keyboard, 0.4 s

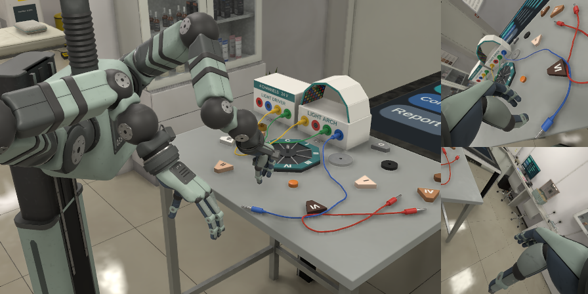R -60 518 741, 0 100 0, 88 0 -48, 81, tips 13 -10 103, 18 89 104, 3 90 105, -11 90 102. L 88 623 1075, -3 100 2, -50 0 -87, 24, tips 13 -21 104, 20 -57 105, 5 -57 105, -9 -33 56. Base. Camera 718, -1 45 89, 100 3 0

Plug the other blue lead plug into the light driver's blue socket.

L> a9 f21 s8 k1
